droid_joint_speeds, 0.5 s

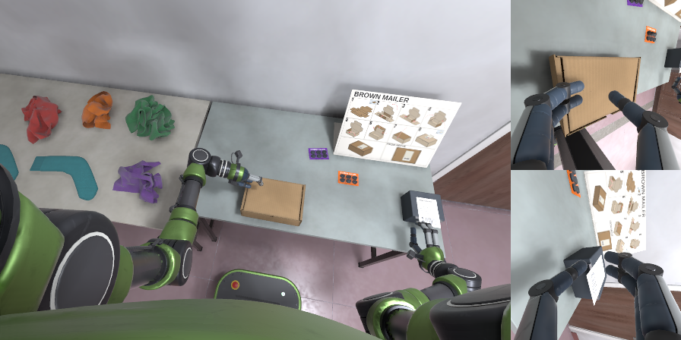R joints 66 3 68 36 -68 -81, 422 -528 888, 96 9 -28, 29 -9 95, 25, tips 0 -22 146, 12 20 146, -12 21 147. L joints 6 3 75 73 -91 66, 487 81 915, 14 -55 -82, -12 -83 54, 36, tips 0 27 146, 12 -25 147, -12 -27 147. Torso joints 798. Base. Camera 96 10 1785, 46 8 -89, 17 -99 0

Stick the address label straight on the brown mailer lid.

[0.17, 0.32, -0.69, 0.37, 0.33, -0.58, 0.80, 0.000, 0.000, 0.000, 0.000, 0.000, 0.000, 0.000, 0.000, 0.000, 0.00, 0.00, 0.00, 0.00, 0.00, 0.00, 0.86, 0.000, -0.015, 0.000, 0.000, 0.015, 0.000, 0.000, 0.015, 0.000, 0.000, 0.000, 0.000, 0.000]
